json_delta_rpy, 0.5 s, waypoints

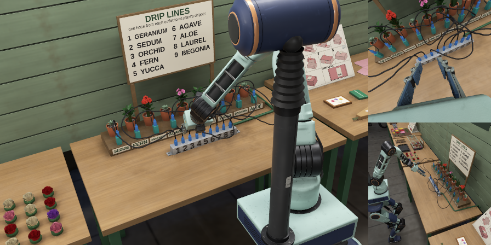R 534 129 162, 69 -9 -71, -14 -99 0, 50. Base. Camera -688 583 984, 81 -28 -52, -37 -93 -8

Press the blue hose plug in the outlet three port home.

{"arm": {"position": {"x": -0.4, "y": 0.7, "z": 4.9}, "rotation": {"roll": 0.2, "pitch": 0.3, "yaw": 0.0}}}
